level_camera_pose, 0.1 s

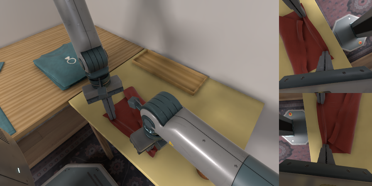R 18 528 210, -8 99 12, 82 0 57, 2. L -126 528 340, 7 99 -13, -89 0 -45, 2. Base. Camera 1343, -2 76 65, 100 3 0
R505632303492599512582500557002 L469632335507599487411500455002 B500500500

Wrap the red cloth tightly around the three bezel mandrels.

R505631303492599511582500557000 L469630336506599488411500455000
